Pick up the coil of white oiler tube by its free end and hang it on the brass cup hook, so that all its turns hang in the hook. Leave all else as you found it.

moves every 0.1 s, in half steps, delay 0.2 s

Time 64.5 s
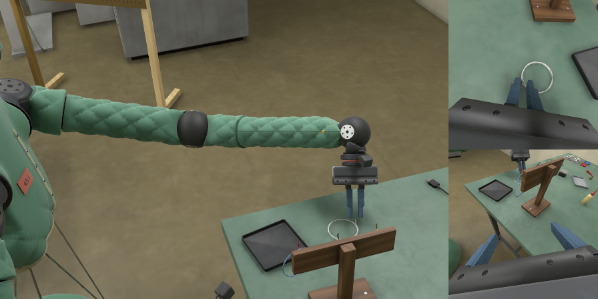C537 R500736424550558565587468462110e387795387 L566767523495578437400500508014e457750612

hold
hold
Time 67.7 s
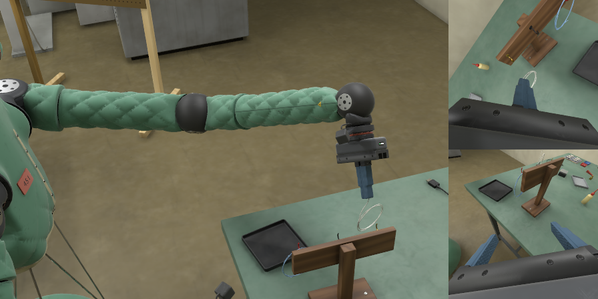C537 R500736424550558565587468462110e387795387 L565722491508579439439552560000e461721592

L496482475500508489500
L497490489500504494500
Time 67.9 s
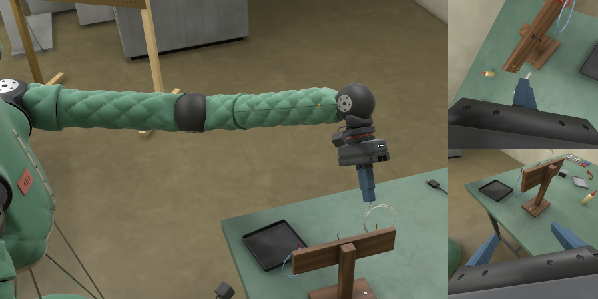C537 R500736424550558565587468462110e387795387 L565719486509578439447556563000e461718588

hold
hold
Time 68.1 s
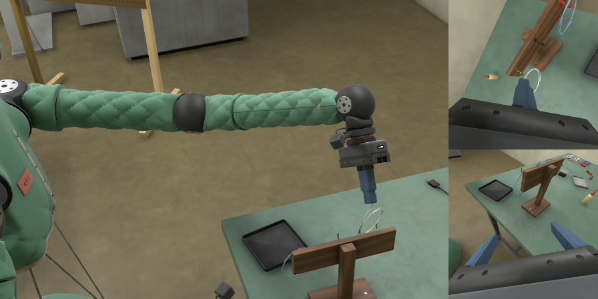C537 R500736424550558565587468462110e387795387 L565719484510578438449557564000e461717587

hold
hold
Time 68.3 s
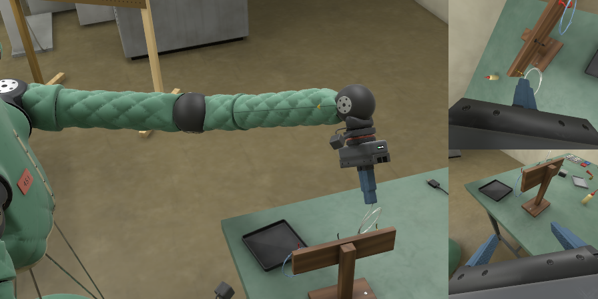C537 R500736424550558565587468462110e387795387 L565719484509578438449557564000e461717587

hold
hold
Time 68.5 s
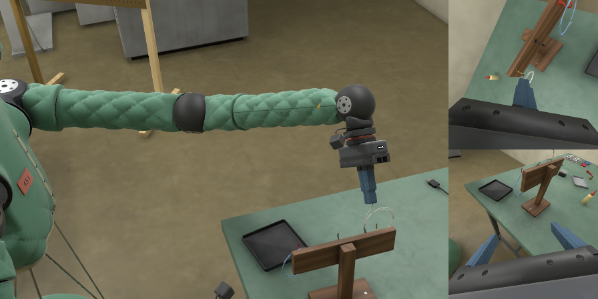C537 R500736423550558565587468462110e387795387 L565719484510578438449557564000e461717587

hold
hold
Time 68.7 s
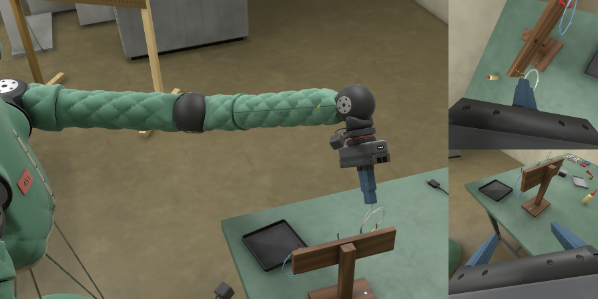C537 R500736423550558565587468462110e387795387 L565719484510578438449557564000e461717587

hold
hold
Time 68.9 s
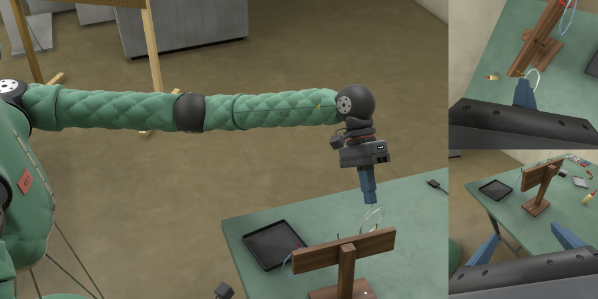C537 R500736423550558565587468462110e387795387 L565719484510578438449557564000e461717587

hold
hold
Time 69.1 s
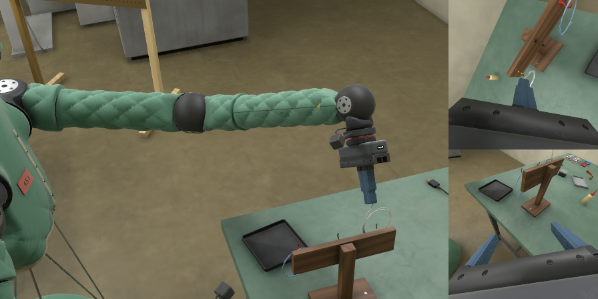C537 R500736423550558565587468462110e387795387 L565719484510578438449557564000e461717587

hold
hold
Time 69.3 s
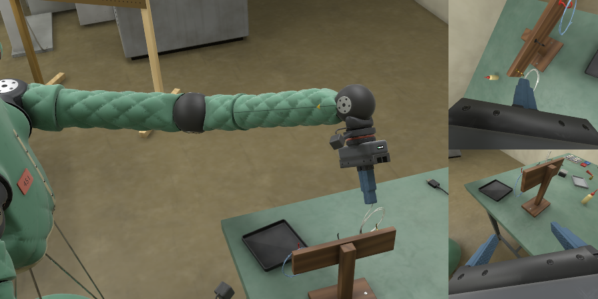C537 R500736423550558565587468462110e387795387 L565719484510578438449557564000e461717587

hold
hold
